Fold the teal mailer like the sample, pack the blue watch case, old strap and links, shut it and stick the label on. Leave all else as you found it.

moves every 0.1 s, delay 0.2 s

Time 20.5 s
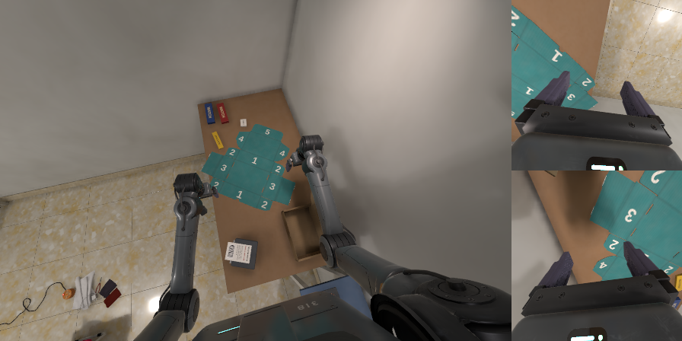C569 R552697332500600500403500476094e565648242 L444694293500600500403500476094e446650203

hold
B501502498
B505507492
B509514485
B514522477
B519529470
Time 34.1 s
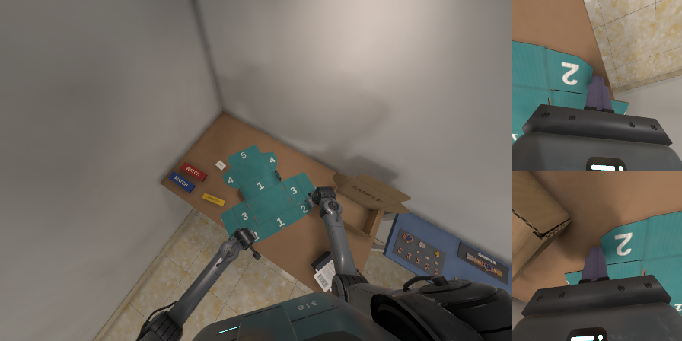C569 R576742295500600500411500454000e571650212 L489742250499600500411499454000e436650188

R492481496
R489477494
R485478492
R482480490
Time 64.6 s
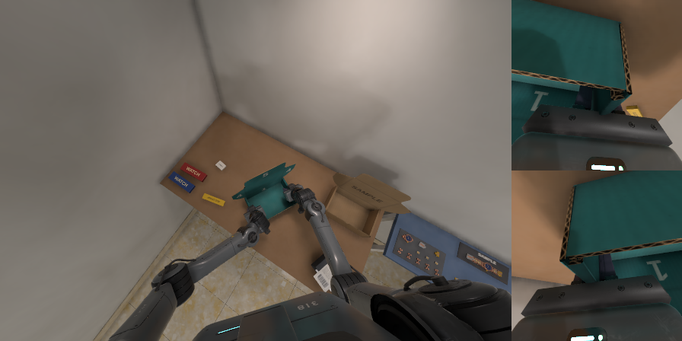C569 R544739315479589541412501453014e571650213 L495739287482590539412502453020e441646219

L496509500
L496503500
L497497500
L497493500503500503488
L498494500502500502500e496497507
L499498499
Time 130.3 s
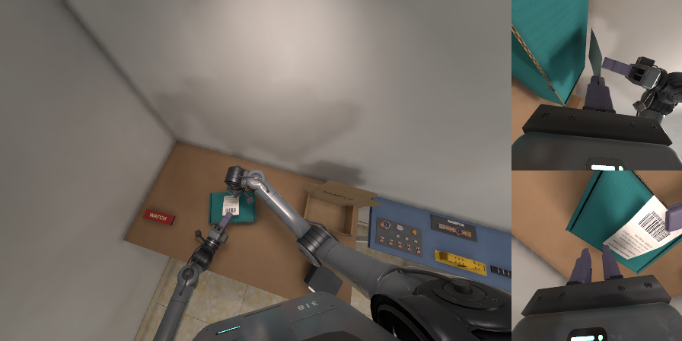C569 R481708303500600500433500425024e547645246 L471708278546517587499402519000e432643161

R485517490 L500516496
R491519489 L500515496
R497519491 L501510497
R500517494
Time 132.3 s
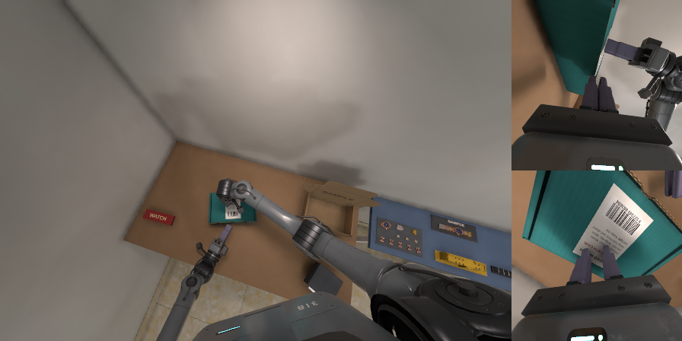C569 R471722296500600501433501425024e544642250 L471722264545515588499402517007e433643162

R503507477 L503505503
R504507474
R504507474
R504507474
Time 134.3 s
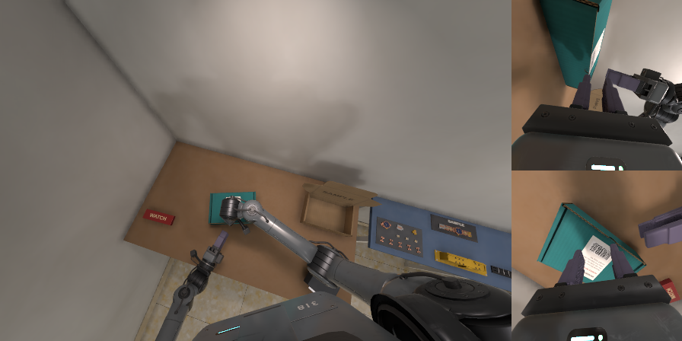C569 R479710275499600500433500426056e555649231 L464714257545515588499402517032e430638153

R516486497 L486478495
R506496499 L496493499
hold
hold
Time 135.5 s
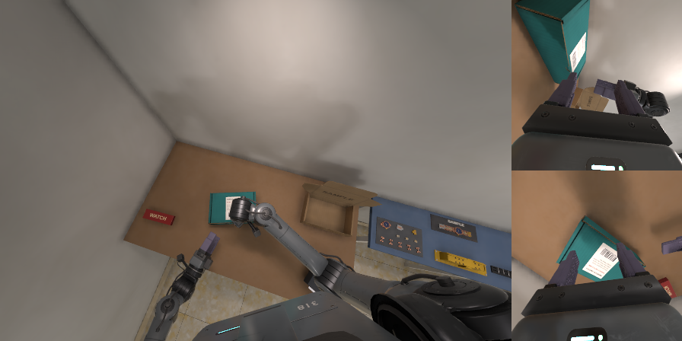C569 R488702272500600500433500425070e560650221 L457702254545515588499402517070e424630143

hold
hold
hold
hold
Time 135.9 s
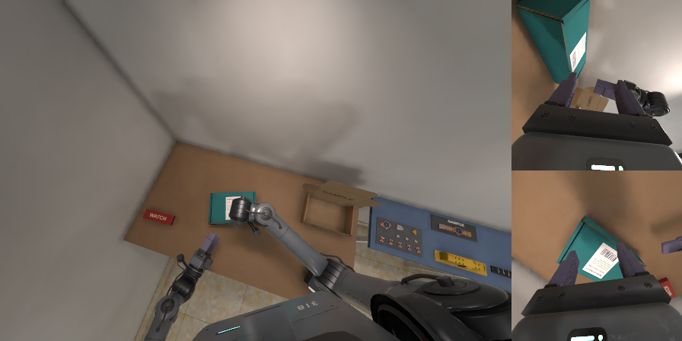C569 R488702272500600500433500425070e560650221 L457702254545515588499402517070e424630143

done
